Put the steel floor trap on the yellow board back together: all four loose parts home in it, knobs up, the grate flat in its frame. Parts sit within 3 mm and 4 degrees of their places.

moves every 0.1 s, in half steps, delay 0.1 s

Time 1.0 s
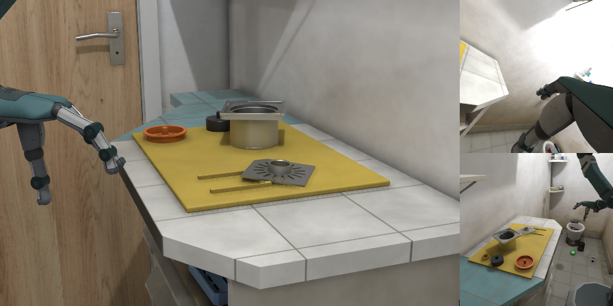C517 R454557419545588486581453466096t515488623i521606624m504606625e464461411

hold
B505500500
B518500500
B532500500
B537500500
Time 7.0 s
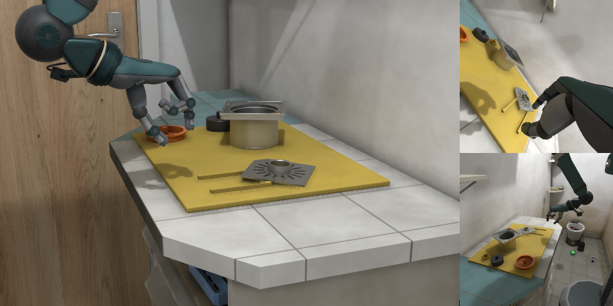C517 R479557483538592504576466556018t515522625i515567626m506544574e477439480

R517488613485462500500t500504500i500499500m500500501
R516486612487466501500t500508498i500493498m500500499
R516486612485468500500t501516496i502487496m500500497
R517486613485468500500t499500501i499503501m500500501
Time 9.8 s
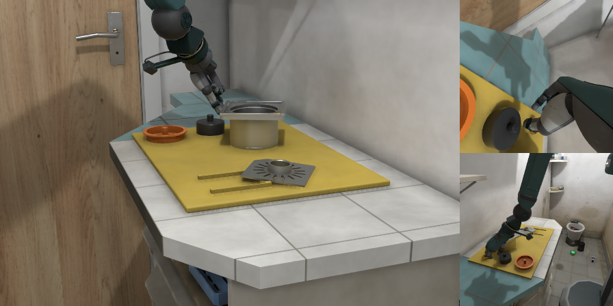C517 R493571573542591497510498599011t515528625i515565626m506543575e449443513

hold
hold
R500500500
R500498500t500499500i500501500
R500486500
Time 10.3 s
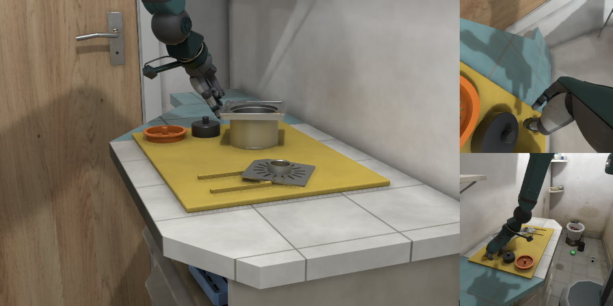C517 R493572573542591497510498599012t515528625i515565626m506543575e449444513

R500472500
R500460500
R501458498
R500462500
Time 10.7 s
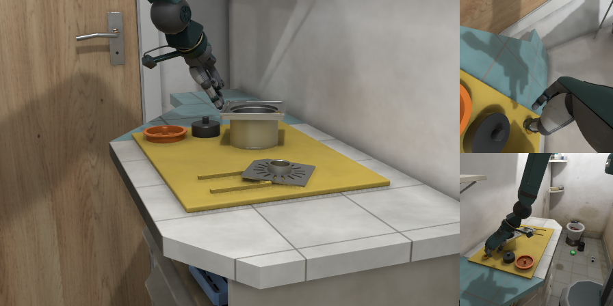C517 R493564573543590498510498599012t515528625i516566626m506543575e449437513

R500474500
R500486500
hold
hold
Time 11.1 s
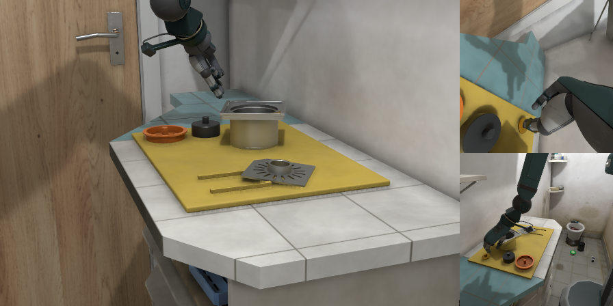C517 R493561573542591497510498599012t515528625i516566626m506543575e448433513

hold
R493502486t500501500i499499500
R484506470
R475514455i500499500
R471524450500502500500
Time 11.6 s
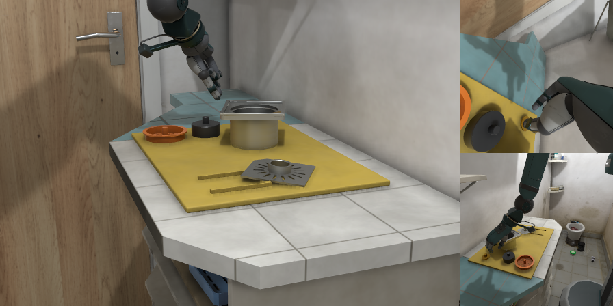C517 R490561569543590497510498599011t515528625i515565626m506543575e448432512

R476534458
R484540474
R494536489
R498528495
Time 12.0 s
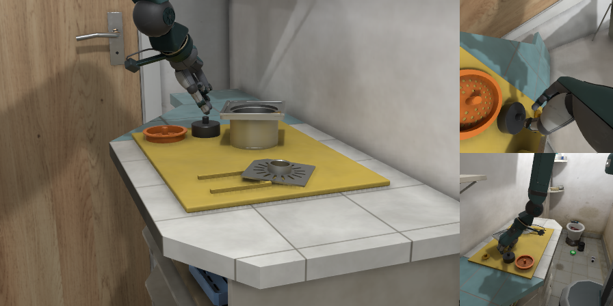C517 R486569562542591497511498599011t515528625i515565626m506543575e449437513

R501514498
R500504500
hold
hold
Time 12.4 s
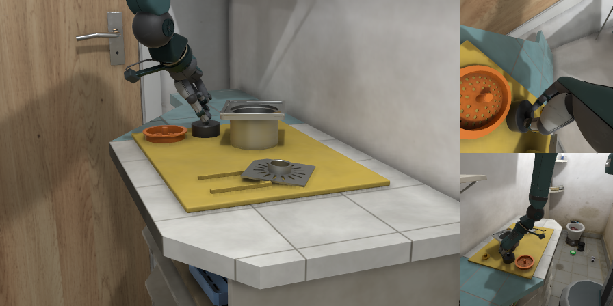C517 R486572561542591497511498599011t515528625i515565626m506543575e449438513

Rt500507499i500494500
hold
R499498502500500500500t500506500i500494500
Rt500504500i501494500
Rt500502499i501496499m500500499
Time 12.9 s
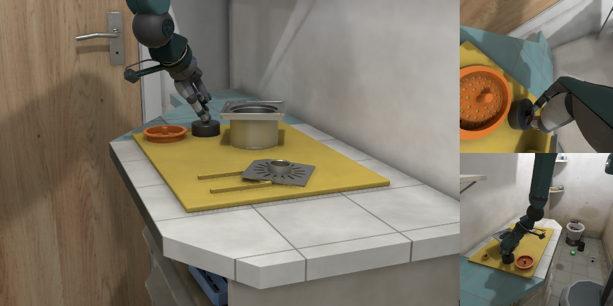C517 R485571562542591497511498599003t515534625i515560626m506543575e449438513

Rt500506497i501492497m500500497
Rt501510496i502489495
Rm500500497
Rt501511497m500500497
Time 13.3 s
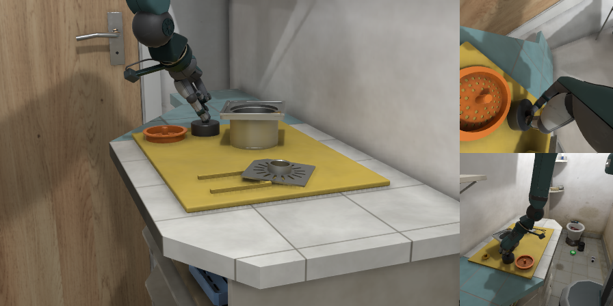C517 R485571562542591497511498599002t515534624i516557625m506544572e449438513

Rt501511497i501490497m500500497
Rm500500497
Rt501511497m500500497
Ri502489496m500500497
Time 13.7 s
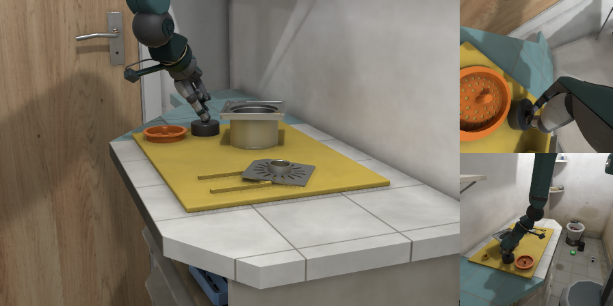C517 R485571562542591497511498599001t515535624i516558625m506544569e449438513

R500496500m500500497
R500480500m500500497
R503458499
R503434497m500501498
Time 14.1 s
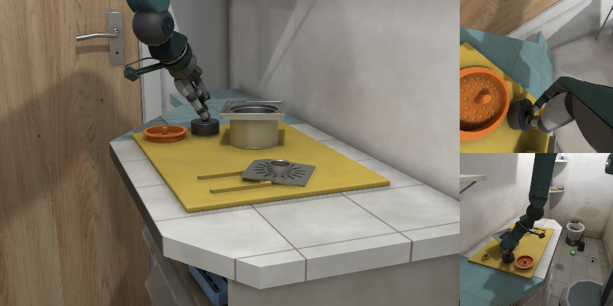C517 R486568562542591497511498599002t515535624i516558625m506544565e449434513

R506416496500502500500
R513406490500504500500
R522404483500506500500
R540420469499510502500
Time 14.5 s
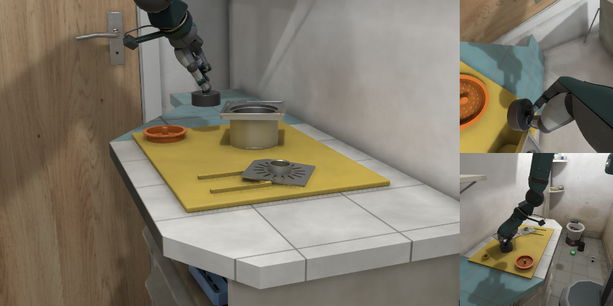C517 R487550560542591497512498599002t515535624i516558625m506545564e448416509

R556444456499514502500
R568486448500516500500
R573522447500516500500
R564540452498514499500
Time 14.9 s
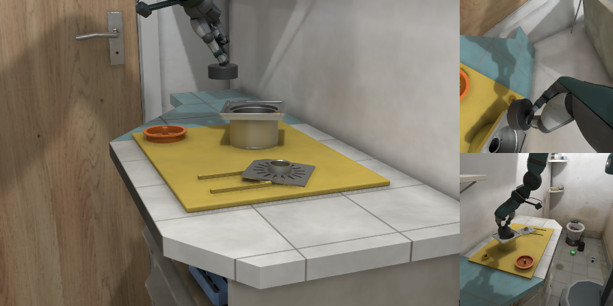C517 R499542551541591493523498597002t515535624i516558625m506545564e454413502

R552538461500512500500
R538530470500510500500t502512496m500500499
R526520478500506500500
R513510488
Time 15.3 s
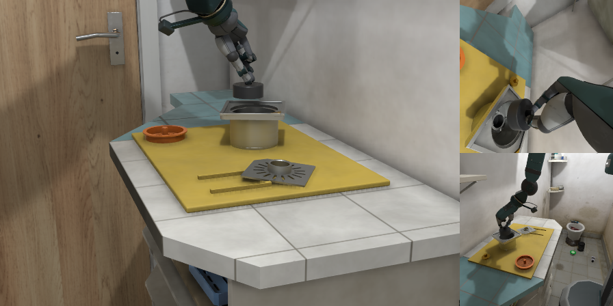C517 R509550544540591489531498595002t515535624i516558625m506545563e460419499

hold
hold
hold
R501510496497500503500
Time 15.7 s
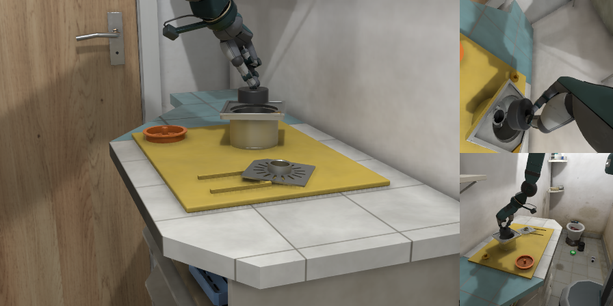C517 R510551543541591488531498595002t516535624i516558625m506545563e460419499

R502522494493502506500
R502534494495502507500
R501542498
R500542500
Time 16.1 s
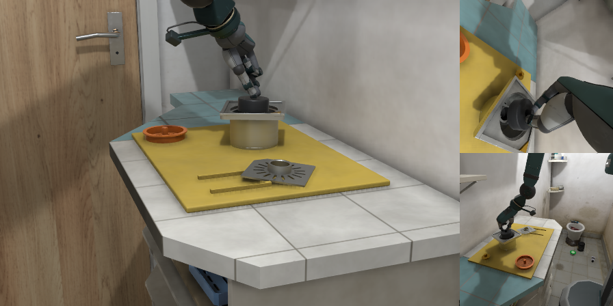C517 R510557542537592485532502595002t516535624i516558625m506545563e462425499

R500540500
R500534500
R500528500
R500522500
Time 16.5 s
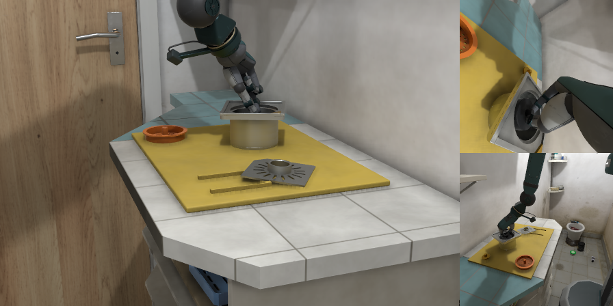C517 R511565542537592485532502595002t516535624i516558625m506545563e462432500

R498518499
R500512500
R498512499
R498510499
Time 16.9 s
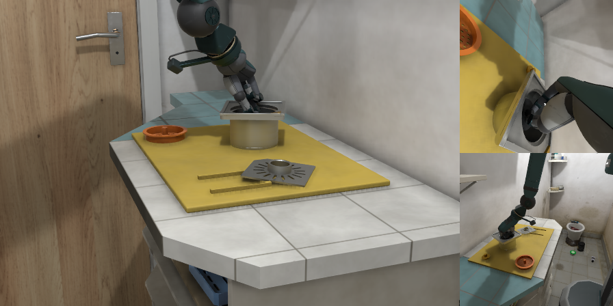C517 R510568542537592485532502595002t516535624i516558625m506545563e463435500

R500506500
hold
hold
Rt501508498i501492498
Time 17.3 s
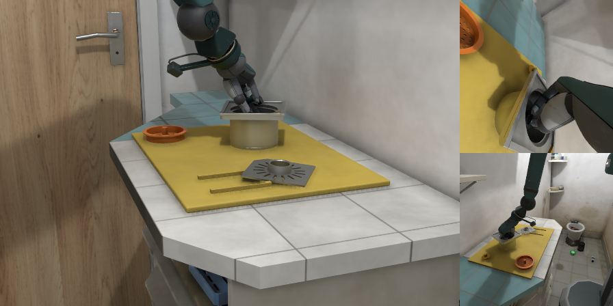C517 R510569542537592485532502595002t516535624i516558625m506545563e463436501

Rt500503499i500497499
R500498500t500499500i500501500
Rt500497500i500503500
Rt500496500i500504500
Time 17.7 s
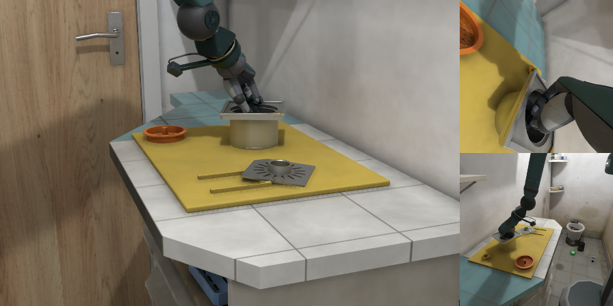C517 R510569542537592485532502595005t516533624i516560626m507545563e463436501

hold
R500500500t500499500m500500502
R500494500t500499500i500502500
R500476500m500499507
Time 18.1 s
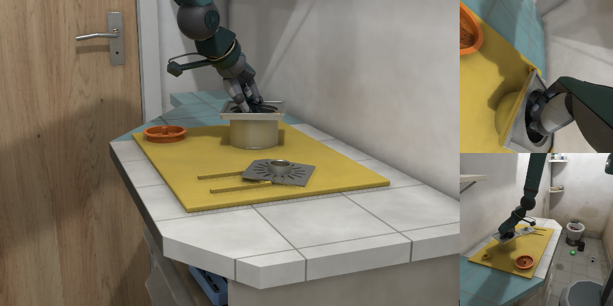C517 R510568542537592485532502595009t515530624i516563626m507545564e463435501

R493456501500498500500t500499500m500499504
R472444506500494500500m500499507
R450444512501490498500i499500500m500500505
R425464520501486496500m500500505
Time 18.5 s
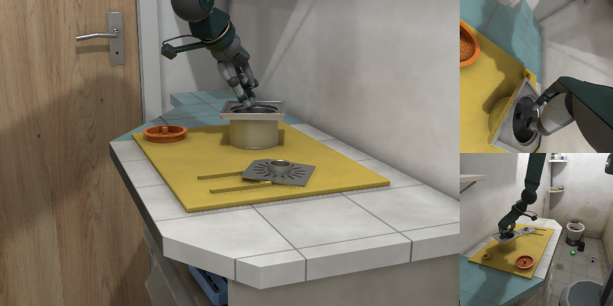C517 R505558543538591487528502596009t515530624i516564626m507543572e459424502

R406488525501482496500
R399504526501480496500
R399514526501478496500
R402526525501478496500
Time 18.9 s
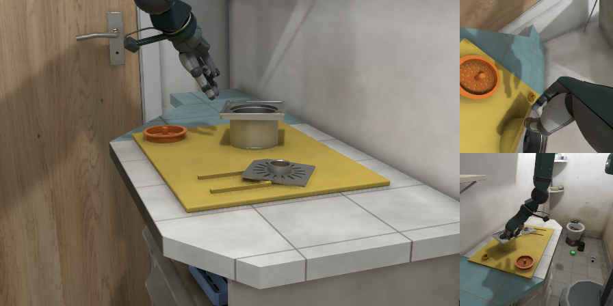C517 R485557549543590494514500599010t515530624i515565626m507544574e451422509

R409534524501480498500
R423538521503484499500
R439538517503486499500
R456534513501490498500
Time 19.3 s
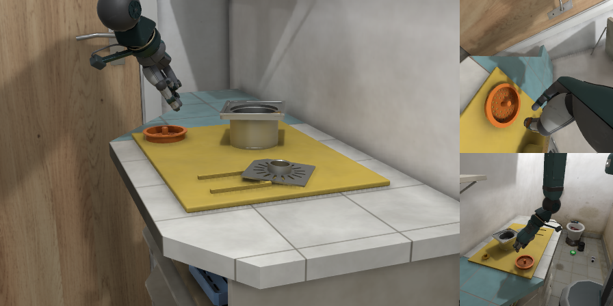C517 R469565553545590501501498600010t515530624i515565626m507544574e443429515

R471526508500494500500
hold
R495504502
hold
